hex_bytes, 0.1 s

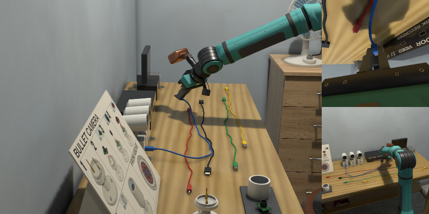R 86 544 1832, -46 76 47, -71 1 -70, 14. Base. Camera 617, 0 31 95, 100 -1 0

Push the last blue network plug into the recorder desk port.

84589D7B176D816760FFF800800800
